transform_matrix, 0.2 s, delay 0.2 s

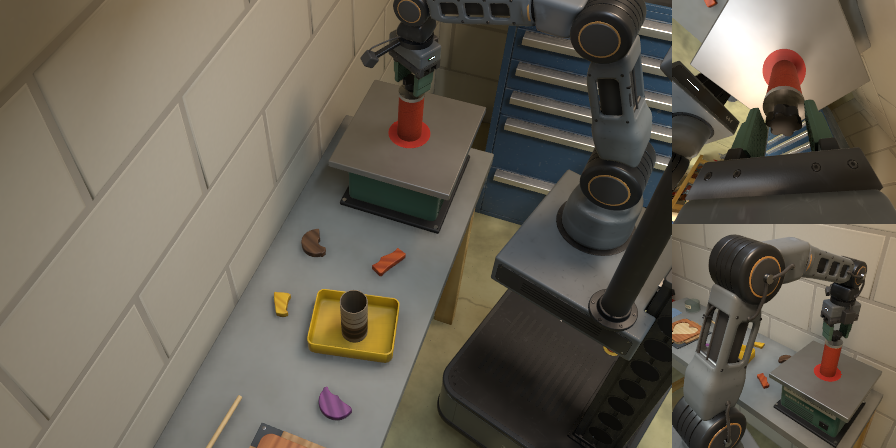R 485 71 311, 0 0 -100, 97 -23 0, 48. Camera -132 1011 1287, 41 -45 -79, -77 -64 -4
matrix: 0.234 0.972 -0.001 0.485 0.972 -0.234 0.002 0.071 0.001 -0.002 -1.000 0.311; gripper: 0.048

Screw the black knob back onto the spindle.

matrix: -0.585 0.811 -0.001 0.485 0.811 0.585 0.000 0.071 0.001 0.000 -1.000 0.310
